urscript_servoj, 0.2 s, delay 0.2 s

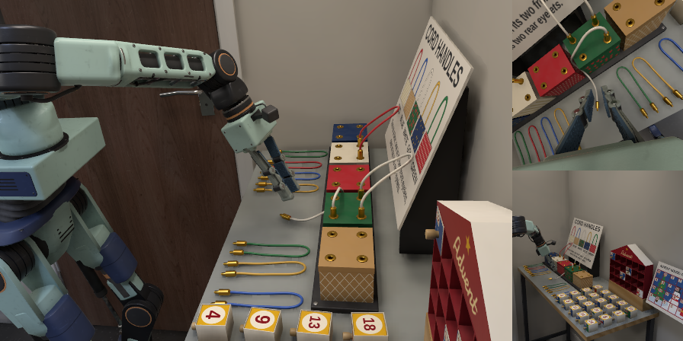R joints 51 74 77 117 72 -64 92, 579 24 105, 44 -3 -90, -30 -95 -12, 21. Torso joints 414. Base. Camera 726 -816 584, -22 86 -45, 98 19 -11
servoj([0.8931, 1.2914, 1.3512, 2.0463, 1.2638, -1.1085, 1.6084])
rq_move(217)
set_torso([0.414])
set_base([0.000, 0.000, 0.0000])

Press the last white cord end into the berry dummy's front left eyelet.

servoj([0.7130, 1.3692, 1.3632, 1.7057, 1.6887, -1.3033, 1.4376])
